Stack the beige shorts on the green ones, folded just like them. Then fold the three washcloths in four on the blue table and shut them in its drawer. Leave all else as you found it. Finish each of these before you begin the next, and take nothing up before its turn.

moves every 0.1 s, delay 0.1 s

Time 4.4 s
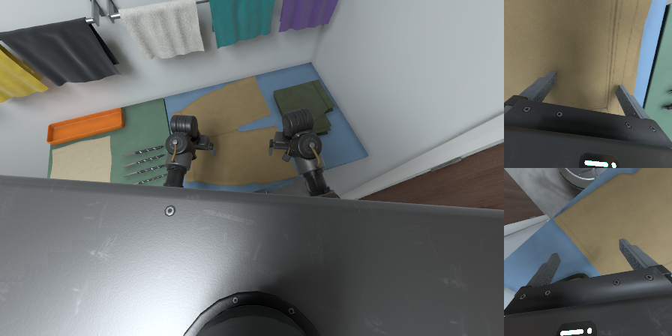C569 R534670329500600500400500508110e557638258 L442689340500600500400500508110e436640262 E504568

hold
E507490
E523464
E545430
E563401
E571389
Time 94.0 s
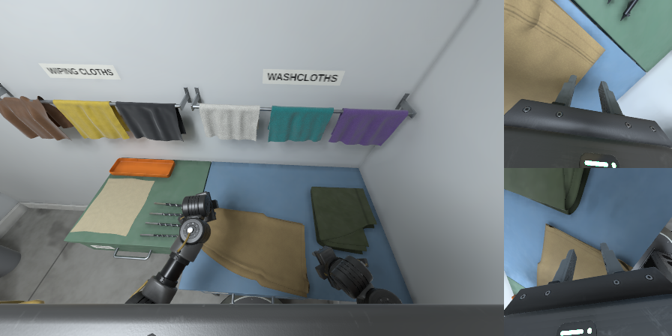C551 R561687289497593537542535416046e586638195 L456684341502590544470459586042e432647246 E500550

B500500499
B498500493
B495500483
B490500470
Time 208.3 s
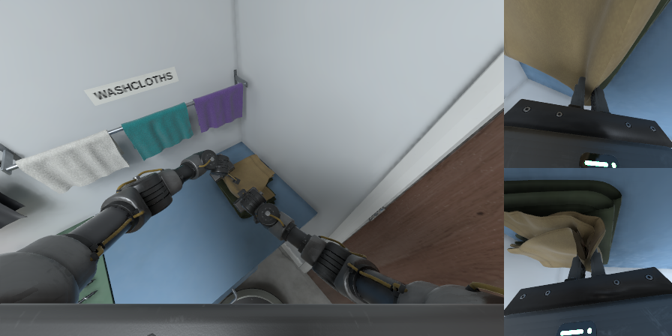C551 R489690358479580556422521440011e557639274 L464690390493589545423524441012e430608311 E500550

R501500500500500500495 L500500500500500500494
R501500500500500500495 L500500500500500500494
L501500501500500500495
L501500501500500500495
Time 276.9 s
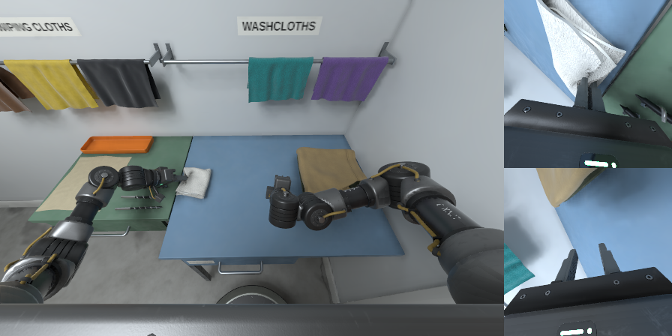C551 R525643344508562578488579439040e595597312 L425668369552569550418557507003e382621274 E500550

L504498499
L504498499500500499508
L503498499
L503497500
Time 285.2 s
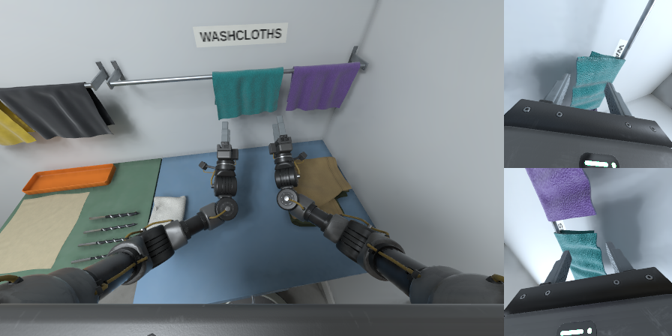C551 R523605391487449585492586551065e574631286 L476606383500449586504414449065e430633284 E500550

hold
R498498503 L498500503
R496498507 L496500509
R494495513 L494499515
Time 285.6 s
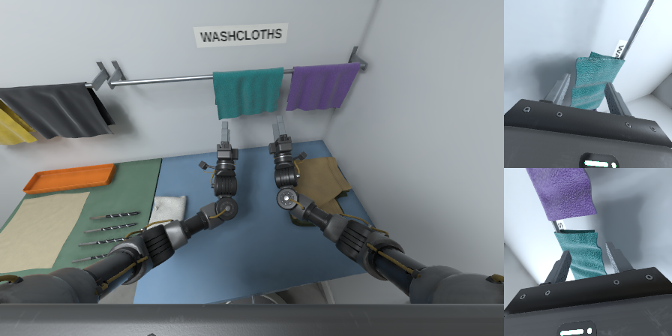C551 R523605392487448585492586551065e574631287 L476606384500449586504414449065e430633285 E500550

R492494516500499500500 L492498518
R492491518 L493496520
R493490519 L494494521500499500500
R495489519 L497492521
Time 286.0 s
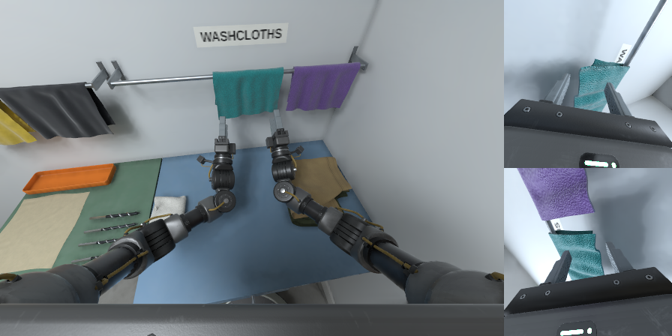C551 R521602397486448584491586551065e570628291 L474605391500449586504414449065e431631288 E500550

R496489519 L498491519
R498490515 L499490516500500500500
R497492511 L501492511
R499496505 L501495506
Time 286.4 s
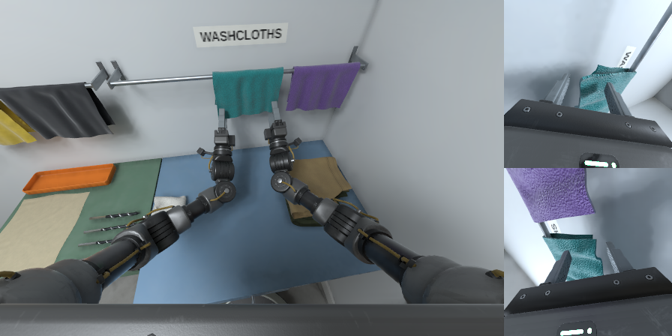C551 R519599404486448584491586551065e566624295 L473602398499448586505414449065e433628292 E500550

R500498502
hold
L500499499
hold
hold
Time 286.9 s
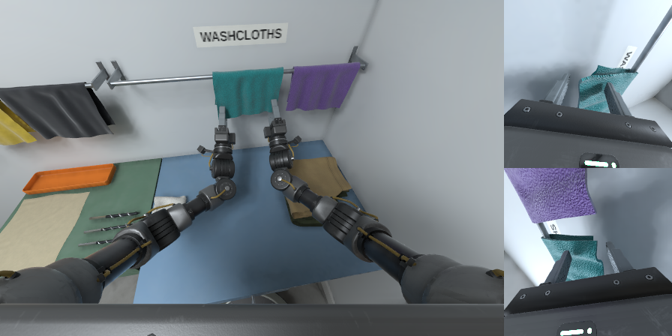C551 R519598405486448584491586551065e565624297 L473601399499449586505414449065e433627294 E500550

R500498498500500500491 L500498498500500500491
R501495497500500500481 L500496497500500500481
R501494496 L500494497
R500495497 L500495497
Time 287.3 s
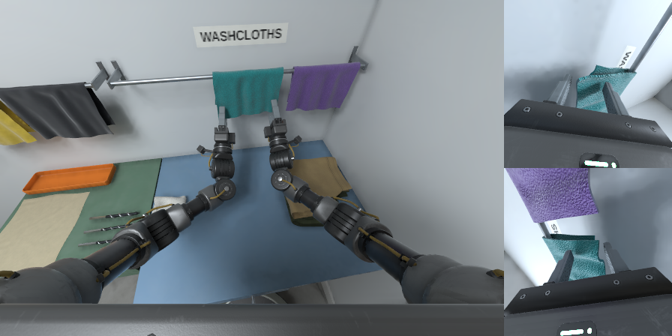C551 R519597404486448585491586551050e566624296 L473600398499449586505414449051e433627293 E500550

hold
hold
hold
R500499500500500500490 L501500500500500500490
L501500500500500500491
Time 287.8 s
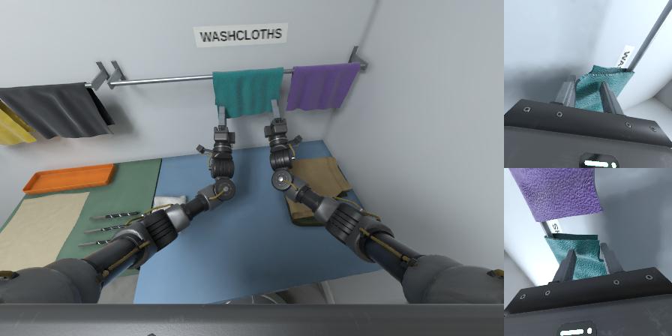C551 R519596404486449585491586551046e567624296 L473599397499449586505414449046e432627293 E500550

hold
hold
hold
hold
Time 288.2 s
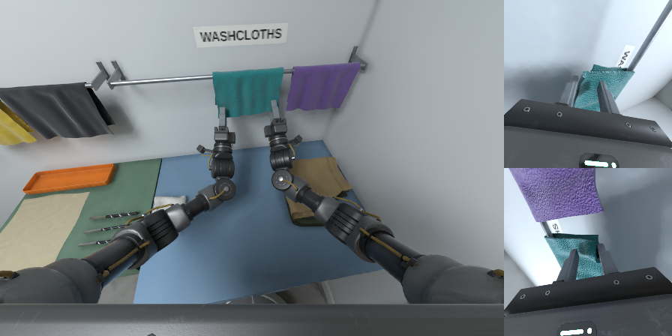C551 R519596404486449585491586551036e567624296 L473599398499449586505414449037e432627293 E500550

R500500500500500500490 L500500500500500500491
R500501500500500500490
hold
hold
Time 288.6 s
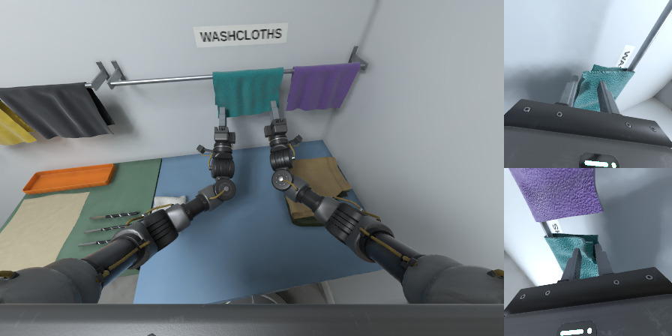C551 R519596404486449585491586551026e567624296 L473599398499449586505414449037e432627294 E500550

hold
hold
R500500500500500500492 L500500500500500500491
hold
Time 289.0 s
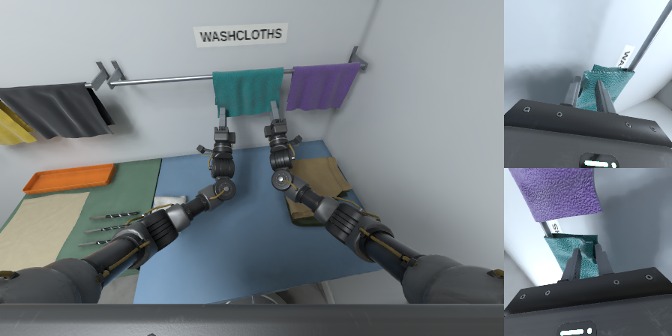C551 R519596404486449585491586551026e567624296 L473599398499449586505414449028e432627294 E500550

R500501501500500500492 L500501500500500500491
L500502501
R500502501500500500495 L500502501500500500490
R500502501500500500495 L500502501
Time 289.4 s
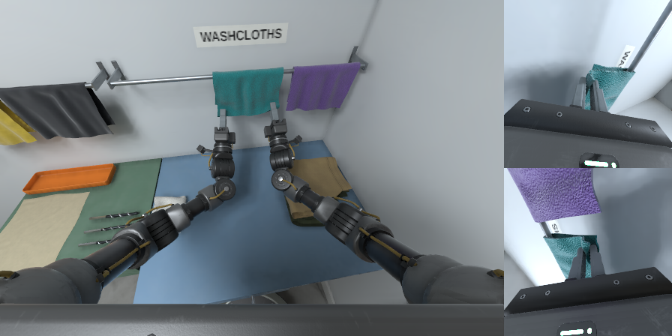C551 R519596404486449585491586551010e567624296 L473599398499449586505414449010e432627294 E500550

R500502501 L500501501
hold
hold
R500500500
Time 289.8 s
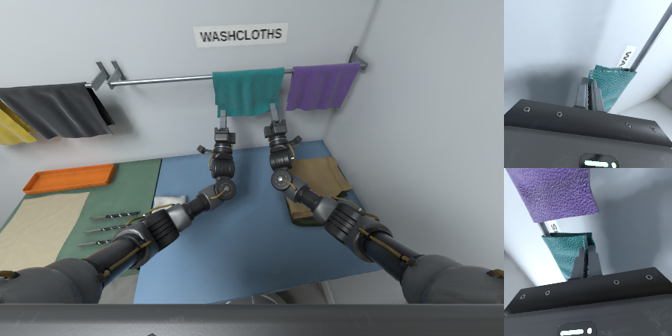C551 R519597405486449585491586551004e566624296 L473600398499449586505414449003e433627294 E500550

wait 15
B498500501
B488500506
B473500512
B457500514
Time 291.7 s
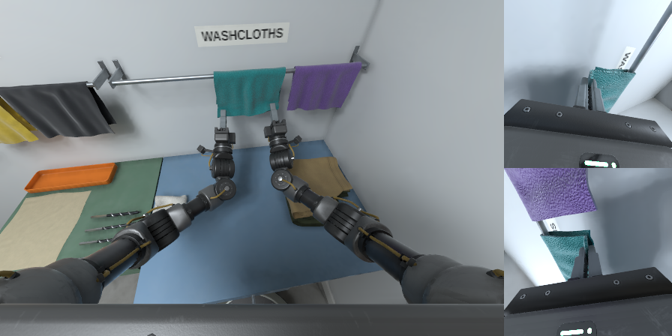C551 R519598404486449585491586550004e566624295 L473600398499449586505414449003e433627292 E500550

B447500515
B441500520
L501498497 B443500521
R500502502 L499502502 B449500519
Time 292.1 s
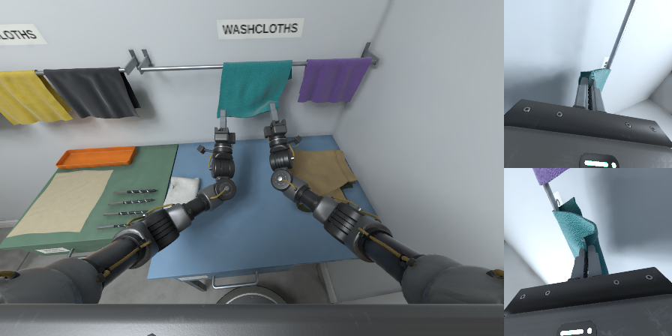C551 R519597405486448584491586551004e566624297 L473600399499448586504414449003e433627294 E500550

L499503504 B461501515
L500502503 B476501508
hold
hold
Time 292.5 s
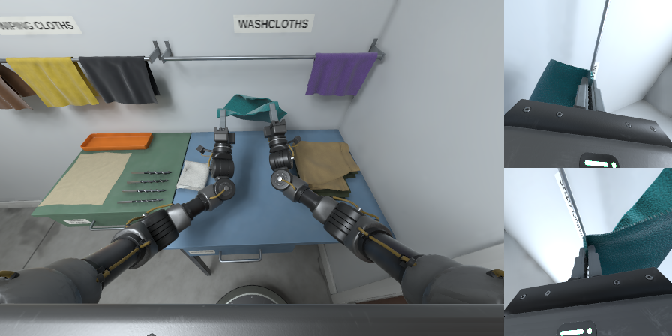C551 R519597405486448584492586551004e567624298 L473600399499448586504414448003e433627295 E500550

hold
hold
R499497497
hold
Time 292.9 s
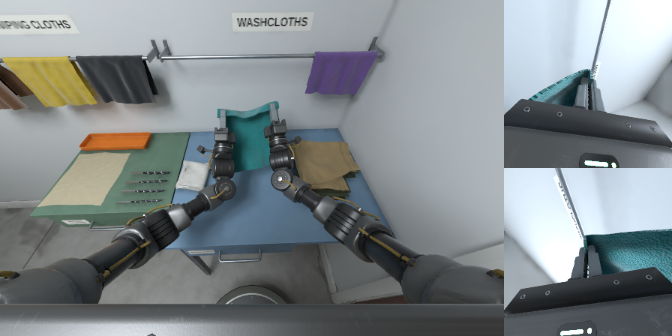C551 R519598404486449585491586550004e566624296 L473601398499449586504414449003e433627293 E500550

hold
hold
hold
hold
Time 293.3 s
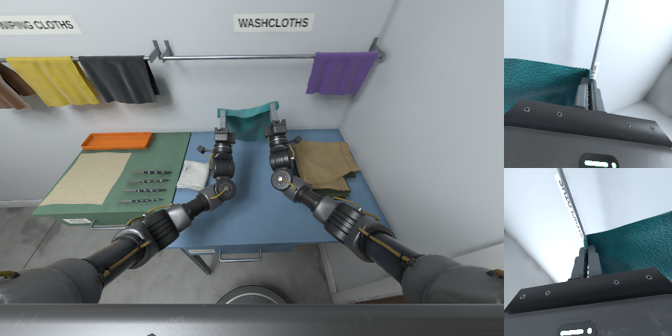C551 R519597404486449585491586551004e566624296 L473600398499449586504414449003e433627293 E500550

hold
B500500500
hold
hold
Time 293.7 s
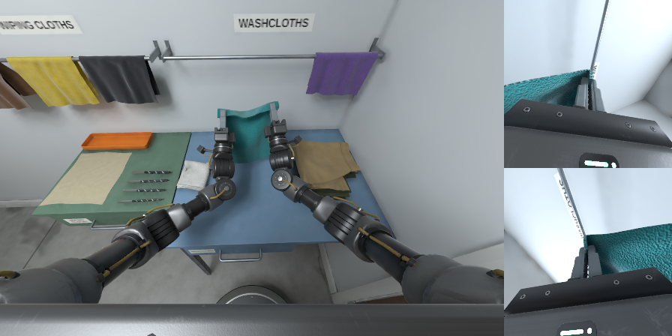C551 R519597405486449585491586551004e566624297 L473600398499449586504414449003e433627294 E500550

hold
hold
hold
hold
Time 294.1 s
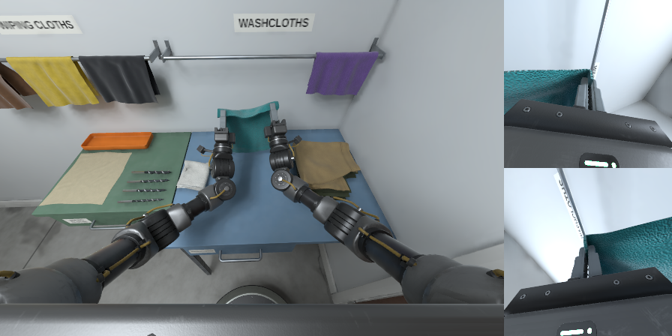C551 R519597405486449585491586551004e566624296 L473600398499449586504414449003e433627294 E500550

hold
hold
hold
hold
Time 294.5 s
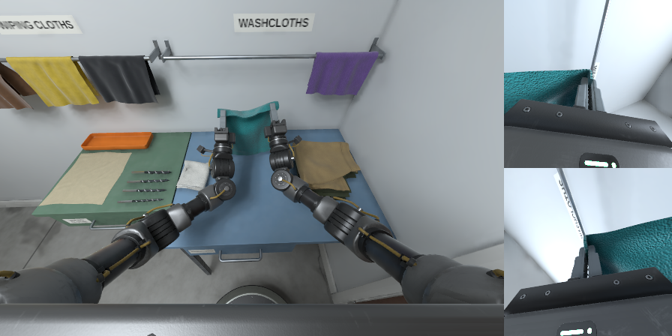C551 R519597405486449585491586551004e566624296 L473600398499449586504414449003e433627293 E500550

hold
hold
hold
hold
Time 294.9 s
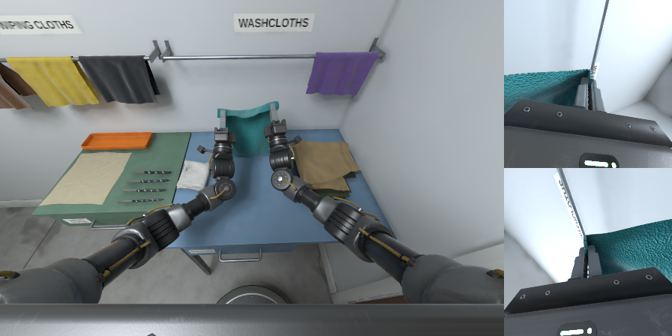C551 R519597405486449585491586551004e566624296 L473600398499449586504414449003e433627293 E500550

hold
hold
hold
hold
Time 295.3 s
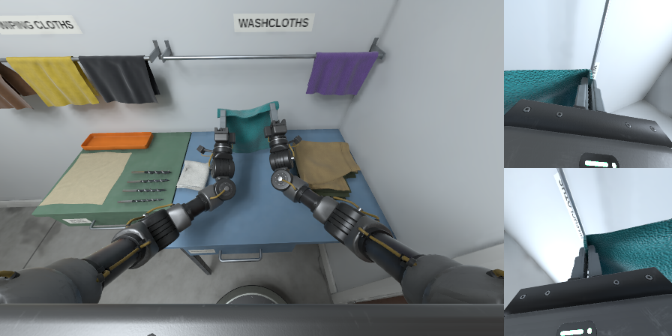C551 R519597405486449585491586551004e566624296 L473600398499449586504414449003e433627294 E500550

hold
hold
hold
hold
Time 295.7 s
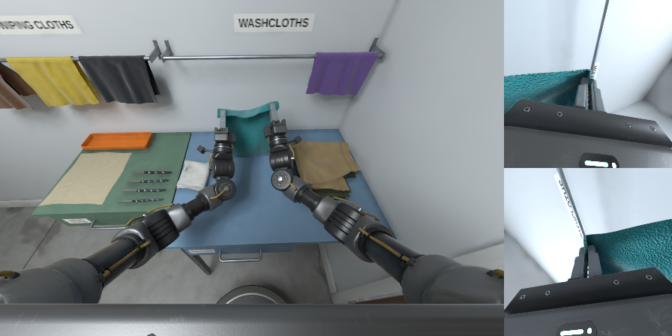C551 R519597405486449585491586551004e566624296 L473600398499449586504414449003e433627294 E500550

hold
hold
hold
hold
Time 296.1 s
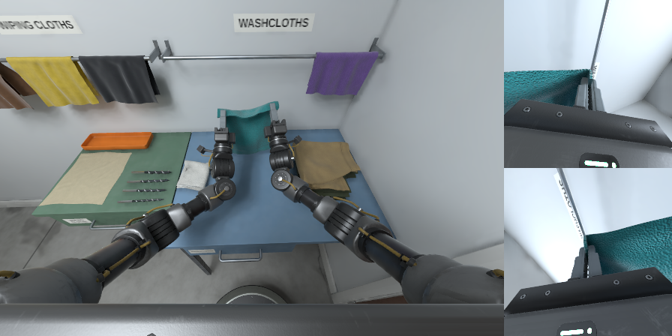C551 R519597405486449585491586551004e566624296 L473600398499449586504414449003e433627294 E500550

hold
hold
hold
hold
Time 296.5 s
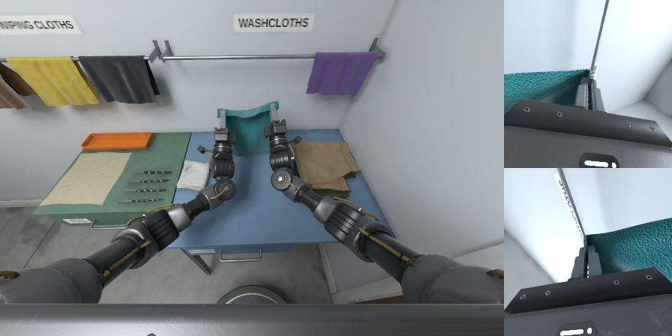C551 R519597405486449585491586551004e566624296 L473600398499449586504414449003e433627294 E500550

hold
hold
hold
hold
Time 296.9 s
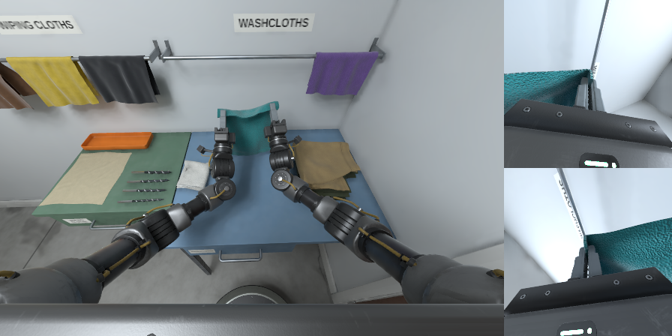C551 R519597405486449585491586551004e566624296 L473600398499449586504414449003e433627294 E500550

hold
R500500495499500500500 L500499496
R500500489497500500500 L499498491499501500500
R501500481495500499500 L499497485497502500500
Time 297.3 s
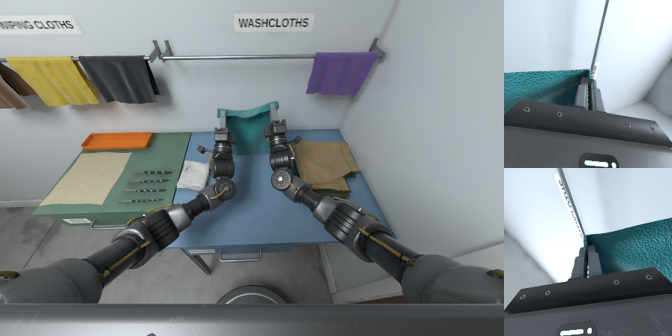C551 R519597404486449585491586550004e566624296 L473600398499449586504414449003e433627293 E500550

R500498475494500499500 L498495480496502499500
R501499472493500499500 L498495477496502499500
R500499472493501500500 L498495477497502499500
R500500473493501500500 L499496477496502500500
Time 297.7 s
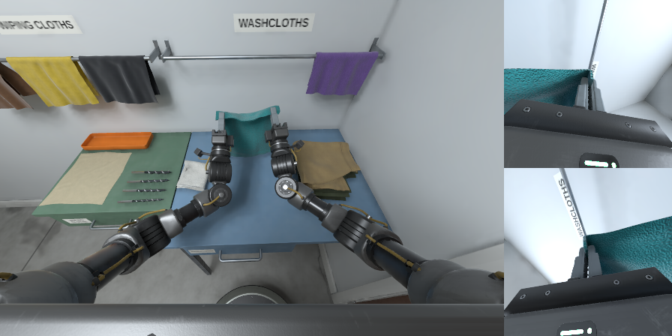C551 R519597396486456588492590544004e574627291 L473599391501453588502412453003e426629290 E500550

R500500473493501499500 L499496478496502500500
R501499473493500499500 L499497476495502500500
R501500472492500499500 L499497476496502500500
R501499473492500500500 L499498475495502500500
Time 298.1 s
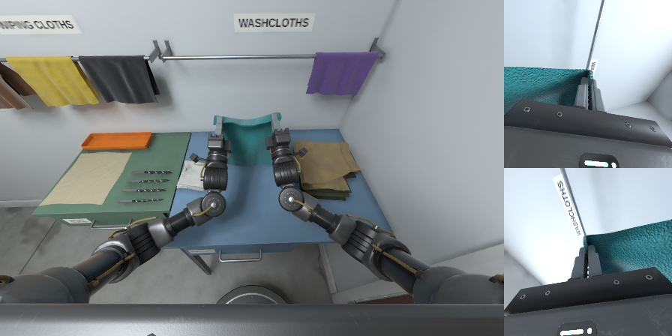C551 R519597386486465593494594535004e578631285 L472597383503458591501409458003e420631285 E500550

R500500473492501500500 L499499476495501499500
R500499473493501500500e501507488 L499500475494501499500e490505488
R500500472493501499500 L500500474495502499500
R501500472493501499500 L499500473495502500500
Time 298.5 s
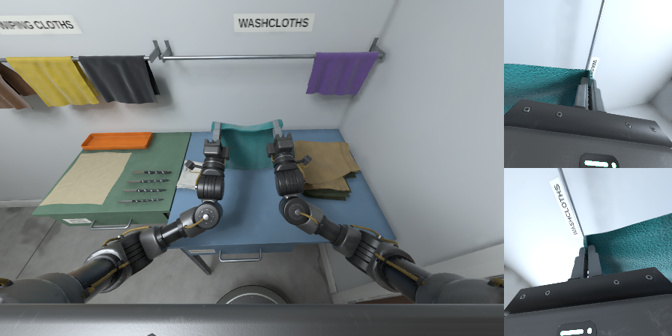C551 R519597375487475596494597525004e580634280 L472597373505464593500407464003e416634280 E500550

R501501473492501499500 L500500473495502500500
R500500473492501500500 L500501472494501500500
R500501473492501500500 L500501472494501500500
R500501472492501500500 L500501472493501500500
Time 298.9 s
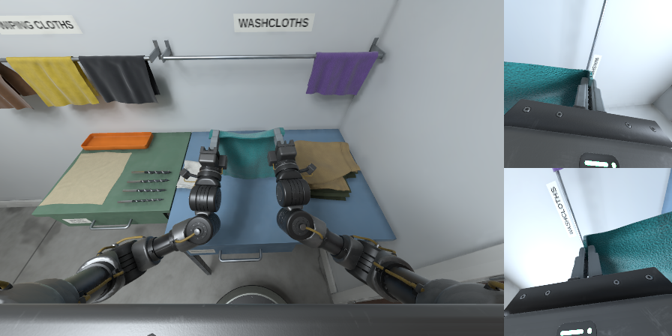C551 R520597365487485598496599515004e578638274 L472597363507471595499404471003e413636274 E500550

R501502474492501500500 L500501473492502500500
R500504479490501499500 L500505478490501500500
R500508486488501499500 L500509485488500500500
R500514498489501499500e484501498 L499515498489499500500
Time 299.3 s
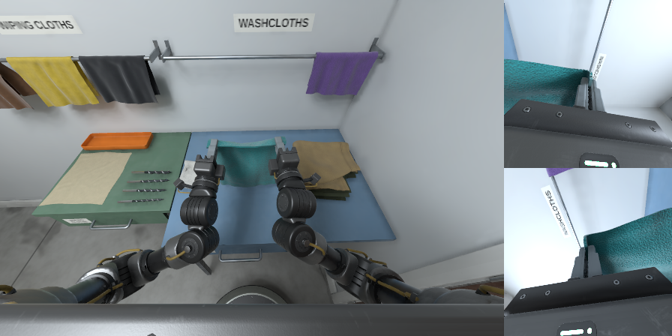C551 R520598355488496599496600504004e571642267 L471598353509481598499402481003e414639268 E500550

R500521510492501499500e500498506 L499520510490498501500e513505494
R500523518494500499500 L499523518491497501500e511503498
R500523520493500499500 L500523520490497501500
R500520521492500499500 L500520520489498500500
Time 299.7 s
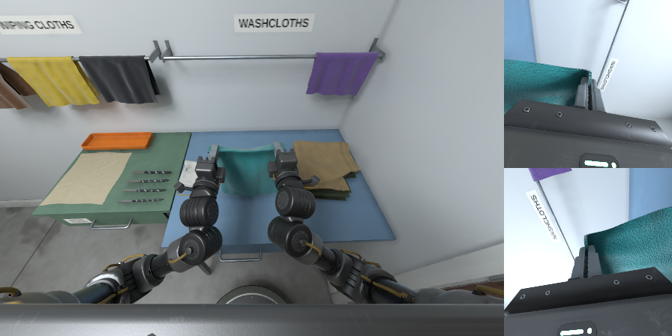C551 R520605357489507599498600492004e568641268 L471605355507494600500400494003e419641265 E500550

R499520521491500499500 L499519521488498500500
R498519522491500498500 L498519523488498500500
R499518523491500498500 L498518524488498501500
R499517523491500498500 L499517523488498501500
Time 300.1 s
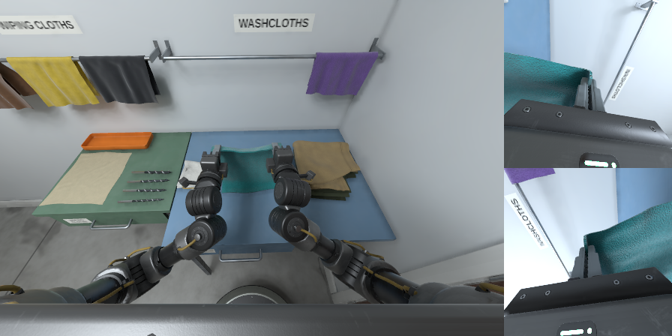C551 R519612365489518598499598482004e570639273 L471612363504508600500400508003e422640270 E500550

R500517523491501499500 L499517522488498500500
R499517522491501499500 L499517522488498500500
R499518522491500499500 L498518523488498500500
R499518522491500499500 L499518522489498500500
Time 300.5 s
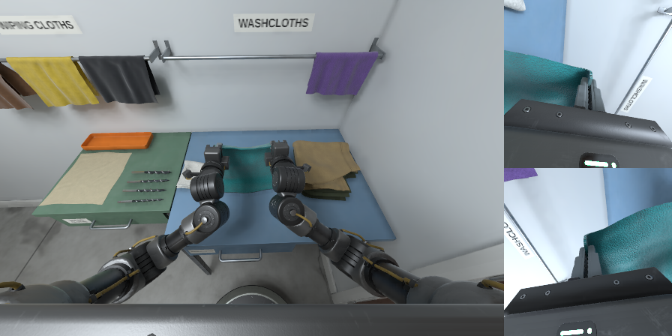C551 R519619374491529595501596471003e570636279 L470619372501523597500403523003e425638276 E500550

R500518522492500499500 L499518522489498500500
R499517522492500499500 L500518521489499501500
R499518522493500499500 L499518522489499501500
R499517522493500499500 L499518521490499500500
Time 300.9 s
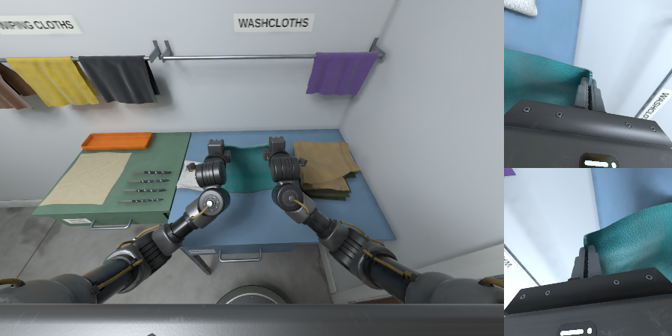C551 R519626382492539592502592461003e569634282 L470626380499537593500407537003e428635281 E500550

R499519521493500500500 L499518522490498500500
R499518521493500500500 L499518521490498500500
R499518520493500500500 L499517521490499500500
R499514517494500500500 L499515517492499500500
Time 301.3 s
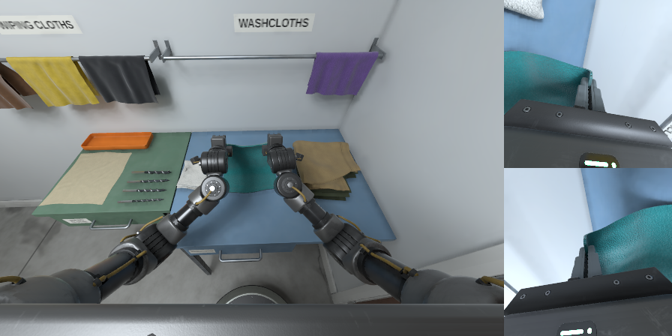C551 R518633391492548588502588452003e565633285 L470633389496549587499413549003e432632286 E500550

R499510512496500500500 L499511513494499500500
R499506506 L500506506
hold
R501500500
